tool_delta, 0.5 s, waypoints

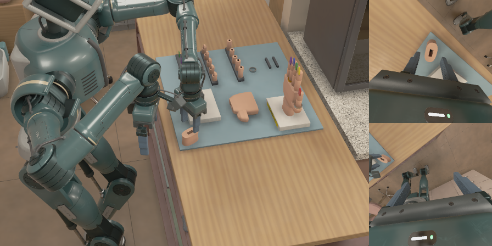R -94 996 966, 0 100 0, -13 0 -99, 110. L 15 1243 1249, 0 100 0, -60 1 80, 52. Base. Camera 2215, 0 70 71, 100 0 0

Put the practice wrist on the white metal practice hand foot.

R501503500499500500500 L498502551500500499500 B500500500
